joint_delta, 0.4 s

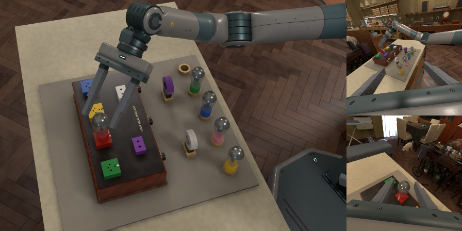R joints 65 36 -24 65 -111 72 -25, 887 -378 195, 69 43 -58, 53 -85 -1, 66. L joints 58 32 -24 137 -96 79 16, 485 29 303, 29 -86 -42, -95 -32 0, 128. Torso joints 660. Camera 1045 123 949, -34 -46 -82, -86 51 8

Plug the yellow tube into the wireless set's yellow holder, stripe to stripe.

R527508496507505526516500
